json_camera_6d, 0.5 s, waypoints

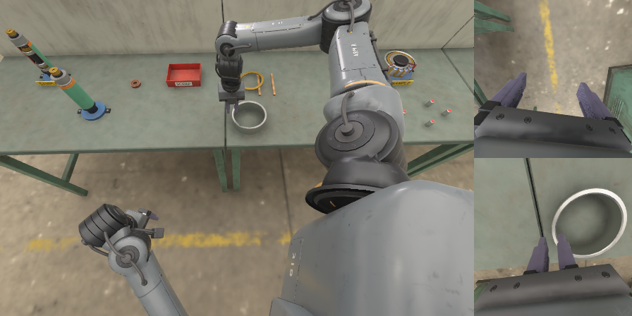R -20 -200 819, 0 44 90, 100 -8 4, 21. L -279 232 611, 0 44 90, -29 86 -42, 94. Base. Head -73 64. Camera 736, 0 -44 -90
{"right": {"position": [-0.020, -0.200, 0.819], "rotation": [-0.084, -0.896, 0.437, 0.996, -0.076, 0.036], "gripper": 0.021}, "left": {"position": [-0.279, 0.232, 0.611], "rotation": [0.958, 0.257, -0.125, -0.285, 0.862, -0.419], "gripper": 0.094}, "base": [0.000, 0.000, 0.000], "head": [-1.281, 1.118]}

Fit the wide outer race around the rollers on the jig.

{"right": {"position": [-0.018, -0.176, 0.868], "rotation": [-0.084, -0.896, 0.437, 0.996, -0.076, 0.036], "gripper": 0.021}, "left": {"position": [-0.279, 0.232, 0.611], "rotation": [0.958, 0.257, -0.125, -0.285, 0.862, -0.419], "gripper": 0.094}, "base": [0.000, 0.000, 0.000], "head": [-1.281, 1.118]}
